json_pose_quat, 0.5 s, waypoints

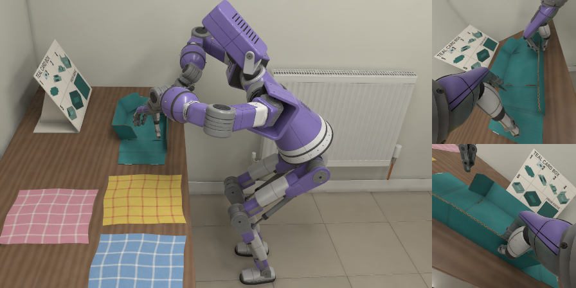R 462 -131 59, 1 0 -100, 100 -3 1, 0, tips 15 36 124, 21 47 124, 3 48 124, -13 48 122. L 530 96 117, 0 0 -100, -58 82 0, 96, tips 16 13 123, 21 -105 124, 4 -106 125, -12 -107 122. Base. Camera 471 1662 1051, -11 -84 -54, -99 9 6
{"right": {"position": [0.462, -0.131, 0.059], "rotation": [0.002, 0.719, 0.695, 0.003], "gripper": 0.000, "thumb": [0.015, 0.036, 0.124], "index": [0.021, 0.047, 0.124], "middle": [0.003, 0.048, 0.124], "ring": [-0.013, 0.048, 0.122]}, "left": {"position": [0.530, 0.096, 0.117], "rotation": [0.002, -0.303, 0.953, -0.002], "gripper": 0.096, "thumb": [0.016, 0.013, 0.123], "index": [0.021, -0.105, 0.124], "middle": [0.004, -0.106, 0.125], "ring": [-0.012, -0.107, 0.122]}, "base": [0.000, 0.000, 0.000]}

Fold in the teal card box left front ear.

{"right": {"position": [0.461, -0.131, 0.054], "rotation": [0.002, 0.720, 0.694, 0.000], "thumb": [0.019, 0.065, 0.110], "index": [0.019, 0.030, 0.115], "middle": [0.005, 0.038, 0.118], "ring": [-0.013, 0.046, 0.122]}, "left": {"position": [0.434, 0.109, 0.118], "rotation": [-0.002, -0.237, 0.972, -0.001], "index": [0.021, -0.106, 0.124]}}
